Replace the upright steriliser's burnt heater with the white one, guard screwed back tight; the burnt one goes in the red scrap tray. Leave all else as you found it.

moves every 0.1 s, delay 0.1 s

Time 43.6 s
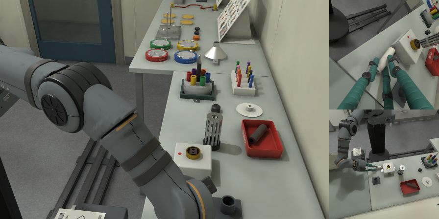C533 R509647382501571570500430571030e466563356

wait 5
R500498500
R500487500497500501500e497485502
R500474499494501501500
R502465498489501501500
R507463497485501502500
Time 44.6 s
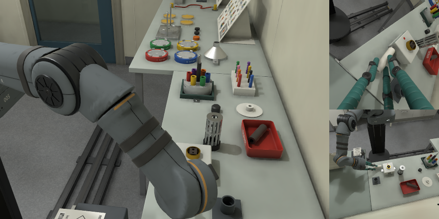C533 R509640382502576565502435576030e465555357

R513471497482500503500
R517481497481500503500
R519488496480501502500
R520491494480501501500
R521492494480501501500
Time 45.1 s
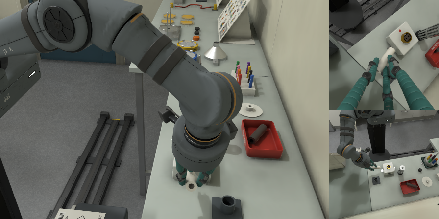C533 R517627379499594535506465593030e467535370

R521493494480501501500
R522493495480502501500
R521492494480502501500
R521492494479502501500
R521492494479501501500
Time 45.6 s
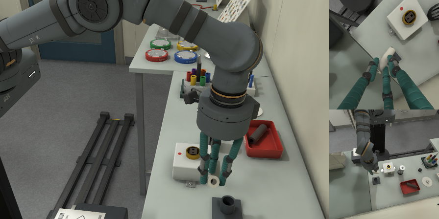C533 R529623376497600499509501600030e474533386

R521492494479501501500
R520493494480501500500
R514500496483501500500
R507507497487501500500
R503507498492500500500
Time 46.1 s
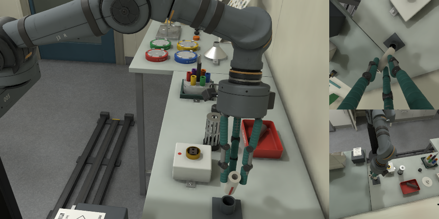C533 R538620374496594465511535593030e483539402

hold
hold
hold
hold
hold
hold
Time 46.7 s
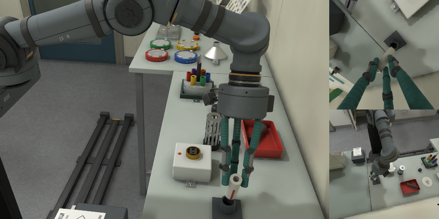C533 R539622373496592461511539591030e484541405

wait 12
R499504500
R499509500
R500511501
R501510503
R501508504
R501506504
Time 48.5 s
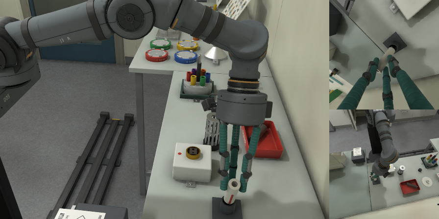C533 R538626374495592461511539591030e485543405

R500505502
R500504500
R500503501496500501500
R500503503491500501500
R501503505488500502500
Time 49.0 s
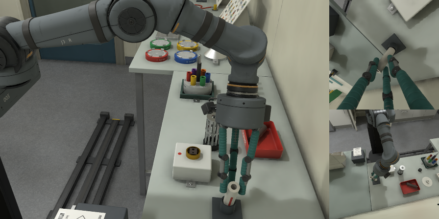C533 R539629375495592461511540591030e486545406

R501502506487500502500
R501502506486500501500
R501504507486500501500
R501504507486500502500
R501505507487500502500
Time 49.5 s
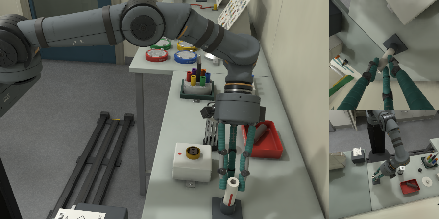C533 R539631378493579439509561578030e489553419

R501504505
R500502501
R499501499500500500500
hold
hold
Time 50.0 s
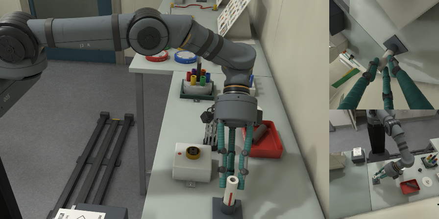C533 R539632380491571430508570571030e491560425

hold
hold
hold
R500500500500500500516
R500500500
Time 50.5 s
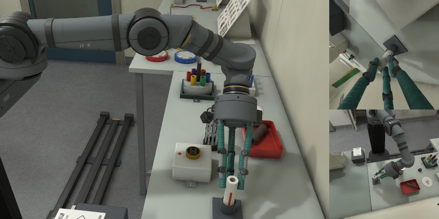C533 R539633380491571430508570571030e491560425

hold
hold
hold
hold
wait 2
R501488502503497502500
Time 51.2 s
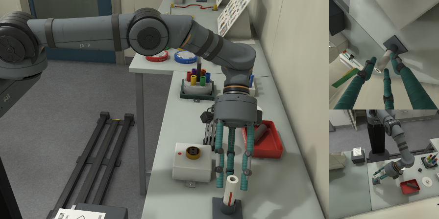C533 R539633380491571430508570571046e491560425

R501475505507493505500
R500465507511489508500
R499462507514484512500
R499474503516475517500
R499489498517467521500
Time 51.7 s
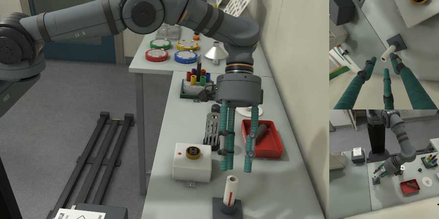C533 R540619383494580440487559580046e488544422

R500498495517462521500
R500502495517460519500
R499504495517460516500
R499504495517459514500
R500504493516457511500
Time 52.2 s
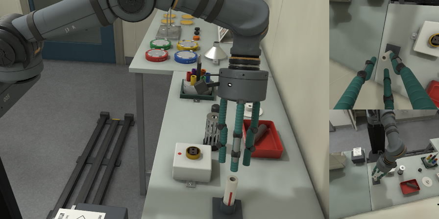C533 R539617381496593465421519558046e485536410

R500505494516457509500
R499505494515457507500
R499505495514457504500
R500504496512463502500
R500502496510472500500
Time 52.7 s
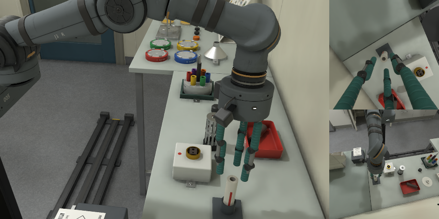C533 R539619378499599489401498490046e482537396

R500501499506484500500
R500501499
hold
hold
R500508499
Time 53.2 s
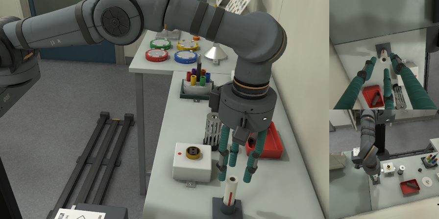C533 R539620377500600500410500457046e482541392

R500517498
R500525499
R500529500
R501527500
R500521500
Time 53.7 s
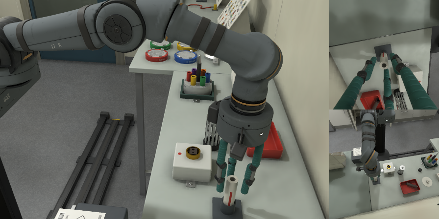C533 R539630377499600500410500457046e483544391

R500511500
hold
hold
R501499500500500499467
R501500500
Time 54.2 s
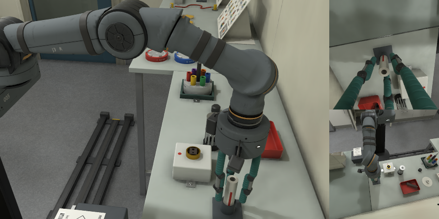C533 R539636377500600500410500457046e484547391

hold
hold
hold
hold
hold
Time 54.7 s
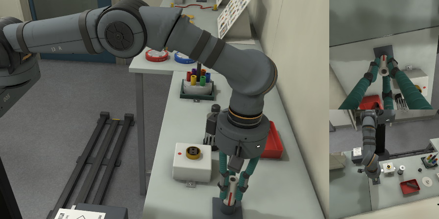C533 R539636377500600500410501457024e483546390

hold
hold
hold
R500494500
R500487500500501500500
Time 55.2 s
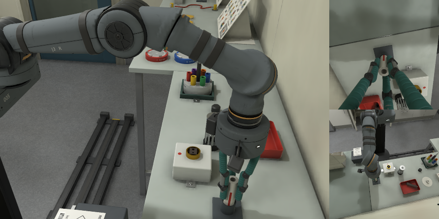C533 R539636377500600500410500457023e483546390

R499476500500508501500
R499468501500517501500
R496464508500527500500
R491466518500536500500e489467508
R482477532500539501500
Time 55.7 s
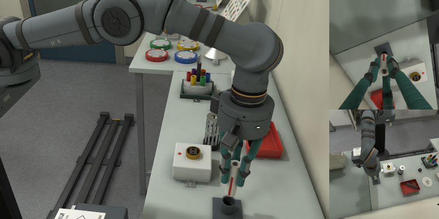C533 R539622378501600500402501481023e482538392

R476490543500537501500
R474496550500537501500
R474497551500537501500
R474499549501537501500
R476502544501536501500
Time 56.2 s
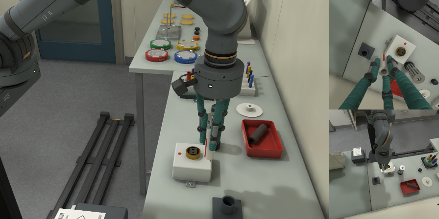C533 R527615401501600499413501550023e472519404

R485510527501531501500
R495517511500523500500
R499514501500513500500
R500505499
hold
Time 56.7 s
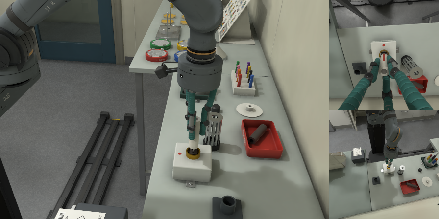C533 R520620413500600499446501584023e470515411

hold
hold
hold
R500501500
R500502501
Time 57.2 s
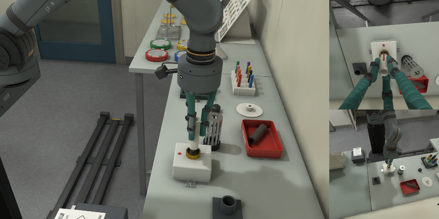C533 R521621413500600500447501585023e470515411

R500503501
R500504500
R500505500
R500505500
R500505500
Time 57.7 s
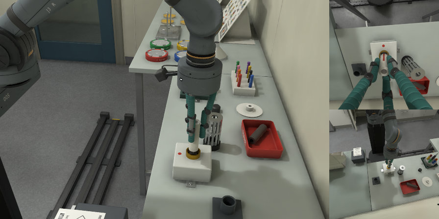C533 R520623413500600500447501585023e471516411

R500505500
R500504500
R500505500
R500506500
R500500500
